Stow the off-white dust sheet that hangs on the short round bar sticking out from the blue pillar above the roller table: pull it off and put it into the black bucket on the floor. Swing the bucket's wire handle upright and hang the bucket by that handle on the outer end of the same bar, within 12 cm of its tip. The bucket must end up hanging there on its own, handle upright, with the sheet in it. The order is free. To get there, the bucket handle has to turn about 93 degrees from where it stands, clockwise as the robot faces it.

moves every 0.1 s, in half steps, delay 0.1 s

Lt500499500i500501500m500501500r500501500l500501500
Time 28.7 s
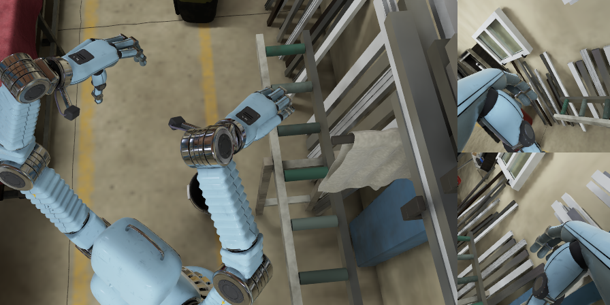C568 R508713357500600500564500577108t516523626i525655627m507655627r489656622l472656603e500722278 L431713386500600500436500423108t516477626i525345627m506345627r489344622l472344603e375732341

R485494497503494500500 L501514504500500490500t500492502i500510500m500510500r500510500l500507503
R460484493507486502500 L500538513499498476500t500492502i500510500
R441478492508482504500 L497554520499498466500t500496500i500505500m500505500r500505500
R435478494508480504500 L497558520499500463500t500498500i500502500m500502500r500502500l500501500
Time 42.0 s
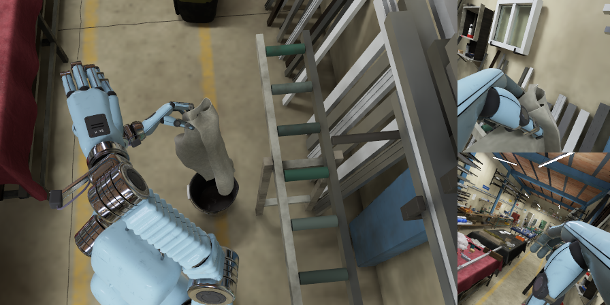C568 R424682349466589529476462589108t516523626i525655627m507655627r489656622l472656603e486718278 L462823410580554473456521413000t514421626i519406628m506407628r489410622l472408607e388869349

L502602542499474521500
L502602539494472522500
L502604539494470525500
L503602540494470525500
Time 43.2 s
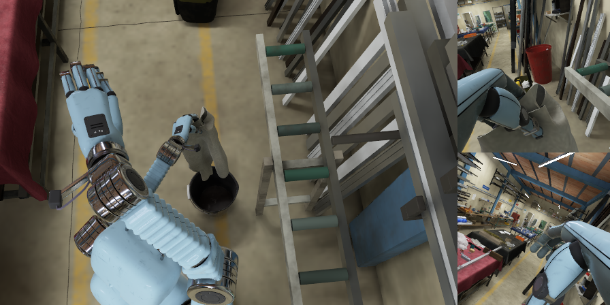C568 R424682349466589529476462589108t516523626i525655627m507655627r489656622l472656603e486718278 L462895440544590506512500401000t514421626i519406628m506407628r489410622l472408607e402874341

L504556525498482514500e526490528
L501538522499486508500
L501518512498492504500
hold
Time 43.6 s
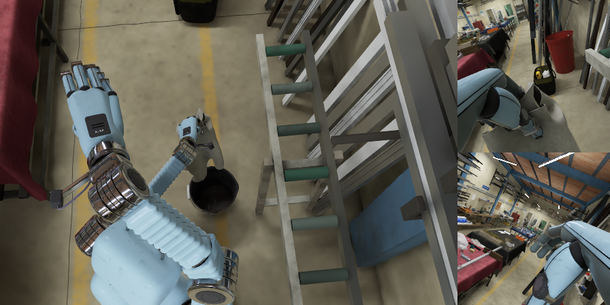C568 R424682349466589529476462589108t516523626i525655627m507655627r489656622l472656603e486718278 L462907445535593508524500403000t514421626i519406628m506407628r489410622l472408607e407872345

L502496499
L502498499
hold
hold
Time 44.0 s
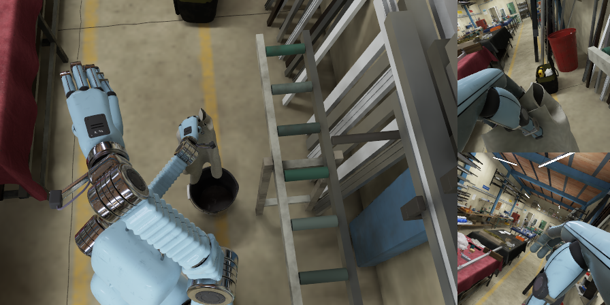C568 R424682349466589529476462589108t516523626i525655627m507655627r489656622l472656603e486718278 L462907445535593508525500403000t514421626i519406628m506407628r489410622l472408607e407872345

hold
hold
hold
hold
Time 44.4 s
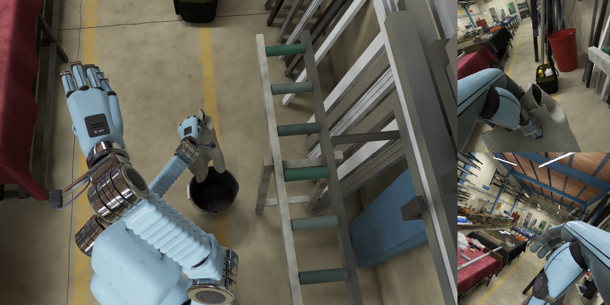C568 R424682349466589529476462589108t516523626i525655627m507655627r489656622l472656603e486718278 L462907445535593509525500403000t514421626i519406628m506407628r489410622l472408607e407872345

hold
hold
hold
hold
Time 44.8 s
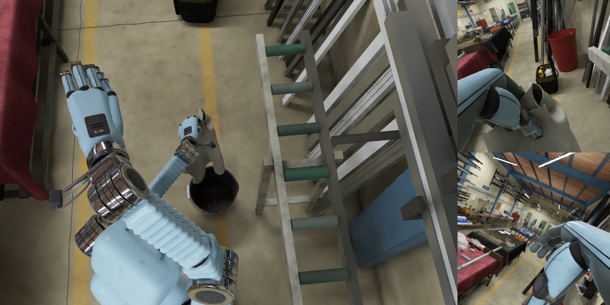C568 R424682349466589529476462589108t516523626i525655627m507655627r489656622l472656603e486718278 L462907445535593509525500403000t514421626i519406628m506407628r489410622l472408607e407872345

hold
hold
hold
hold
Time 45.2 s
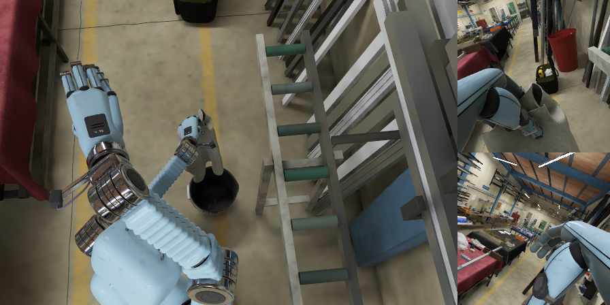C568 R424682349466589529476462589108t516523626i525655627m507655627r489656622l472656603e486718278 L462907445535593509525500403000t514421626i519406628m506407628r489410622l472408607e407872345

hold
hold
hold
hold
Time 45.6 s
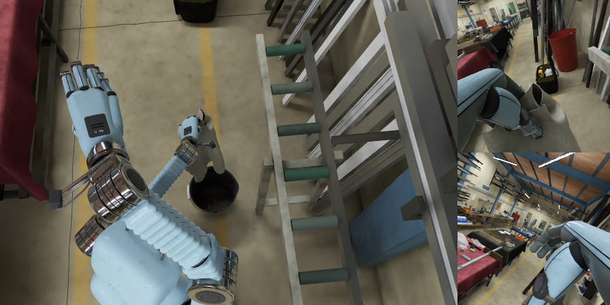C568 R424682349466589529476462589108t516523626i525655627m507655627r489656622l472656603e486718278 L462907445535593509525500403000t514421626i519406628m506407628r489410622l472408607e407872345

hold
R499506498 L500504500e506506495
R499514498e500514500 L500514500e512516493
R502522499e498524504 L500524500e513526490
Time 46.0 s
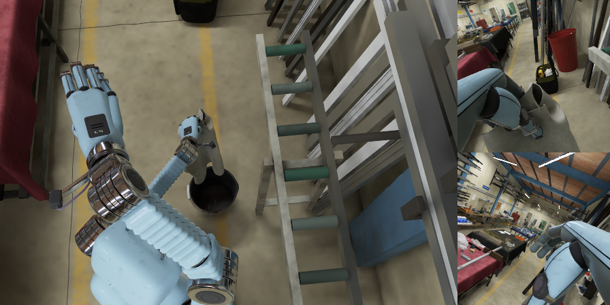C568 R424683349466589529476462589108t516523626i525655627m507655627r489656622l472656603e486719278 L462908445535593508525500403000t514421626i519406628m506407628r489410622l472408607e409873344

R502530499e498534504 L500530500e513536490
R500540500e501540504 L499538498e513542490
R500546500e508544504 L499544498e511544491
R502550499e512544503 L502550499e511542491
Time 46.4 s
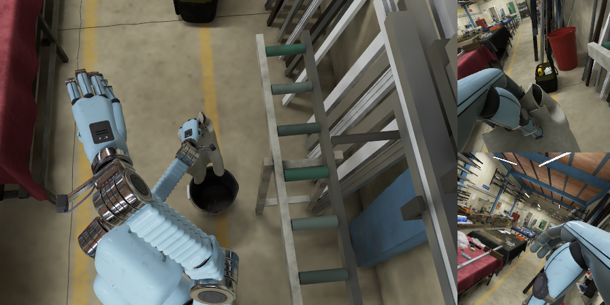C568 R424691349466589529476462589108t516523626i525655627m507655627r489656622l472656603e487728279 L462916445535593508525500403000t514421626i519406628m506407628r489410622l472408607e411882342

R500546497e510542503 L500546500501498502500e511542494
R502540499e502540503 L499540498e508542494
R500540500e500540503 L499538498500500500500e508540494
R499542498e501540504 L500540500e506540495
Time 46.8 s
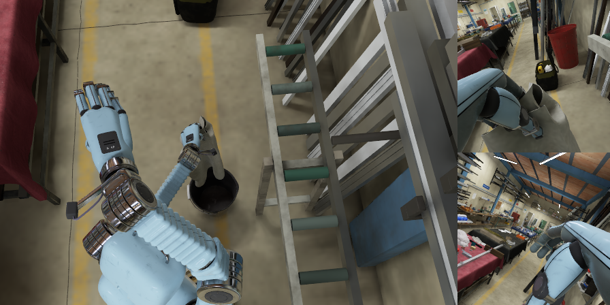C568 R424701349466589529476462589108t516523626i525655627m507655627r489656622l472656603e489737279 L462927445534594509525500403000t514421626i519406628m506407628r489410622l472408607e413892341

R499538498e498540504 L500536500e506540498
R502538499e500540503 L500538500e506540495
R502538499e498540501 L502538499e508540497
R502540499e500540503 L500540497e506542495
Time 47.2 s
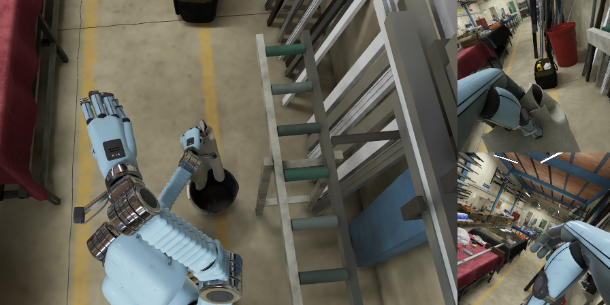C568 R424711349466589529476462589108t516523626i525655627m507655627r489656622l472656603e489746280 L462936445534594509525500403000t514421626i519406628m506407628r489410622l472408607e415901340

R500540500e498540504 L499538498e505542496
R500542500e501540504 L500540500e506542498
R499538498e500540503 L500538500e506542498
R502538499e500540503 L500540500e508542497
